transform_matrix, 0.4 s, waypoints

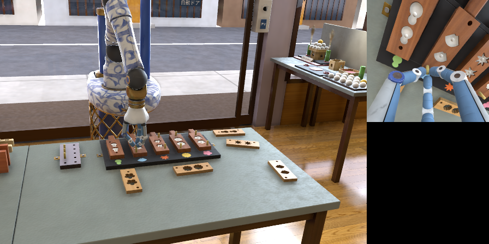R 492 2 70, 0 0 -100, 0 100 0, 8, tips 0 -12 146, 11 6 145, -10 6 146. Base. Camera 1715 -233 664, -88 30 -37, 30 95 5
matrix: -1.000 -0.001 -0.005 0.492 -0.001 1.000 -0.002 0.002 0.005 -0.002 -1.000 0.070; gripper: 0.008; thumb: 0.000 -0.012 0.146; index: 0.011 0.006 0.145; middle: -0.010 0.006 0.146
base: 0.000 0.000 0.000

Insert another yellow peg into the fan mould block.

matrix: -1.000 -0.001 -0.006 0.491 -0.001 1.000 -0.001 0.001 0.006 -0.001 -1.000 0.076; gripper: 0.012; thumb: 0.000 -0.013 0.147; index: 0.012 0.007 0.146; middle: -0.012 0.007 0.146
